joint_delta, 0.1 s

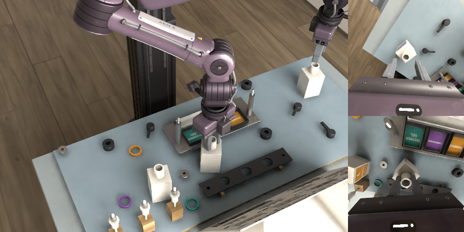R joints 101 22 -118 84 -67 12 137, 532 -111 965, 0 0 -100, -27 96 0, 25. L joints 128 64 -136 115 -73 10 -9, 421 322 1024, 0 -1 -100, 56 -83 0, 46. Torso joints 806. Base. Camera 1178 -545 1933, -60 30 -74, 45 89 -1

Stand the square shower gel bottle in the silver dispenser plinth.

R510498491504505509478489 L499500500500501499500500 T501
